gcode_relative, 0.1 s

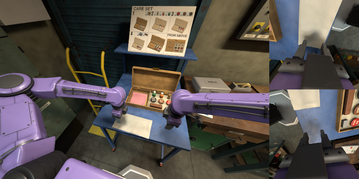R 398 -91 943, 9 0 -100, 100 1 9, 44. L 388 187 885, 0 0 -100, -100 -1 0, 52. Base. Camera 130 22 1412, 69 20 -69, 27 -96 0

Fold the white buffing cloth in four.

T1 G91 G1 X5.5 Y-12.0 Z4.8 A0.0 B1.2 C0.1 S43.8
T2 G91 G1 X0.8 Y-2.1 Z-0.6
